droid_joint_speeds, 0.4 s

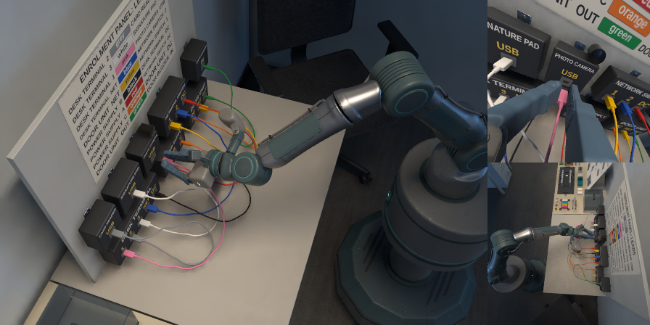R joints -46 37 89 76 -38 115, 681 461 189, 93 10 -35, 16 -98 15, 14. Torso joints 23. Base. Camera 117 1003 1254, 30 -48 -82, -86 -52 -1

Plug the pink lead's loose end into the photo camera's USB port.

[0.06, 0.07, -0.12, -0.04, 0.10, -0.04, 1.00, 0.000, 0.000, 0.000, 0.000]
